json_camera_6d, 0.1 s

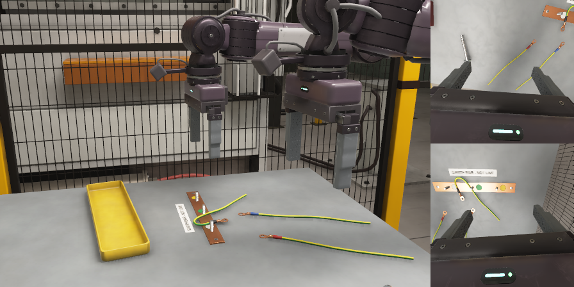R -22 0 818, 0 96 28, -34 -26 90, 110. L 140 29 573, 0 96 28, -34 -26 90, 110. Camera 345, 0 -96 -28
{"right": {"position": [-0.022, 0.000, 0.818], "rotation": [-0.940, 0.097, -0.326, -0.340, -0.259, 0.904], "gripper": 0.110}, "left": {"position": [0.140, 0.029, 0.573], "rotation": [-0.940, 0.097, -0.326, -0.341, -0.259, 0.904], "gripper": 0.110}}

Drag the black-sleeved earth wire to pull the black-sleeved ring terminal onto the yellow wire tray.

{"right": {"position": [-0.016, 0.003, 0.810], "rotation": [-0.911, 0.118, -0.395, -0.413, -0.250, 0.876], "gripper": 0.070}, "left": {"position": [0.140, 0.029, 0.574], "rotation": [-0.940, 0.097, -0.326, -0.340, -0.259, 0.904], "gripper": 0.110}}
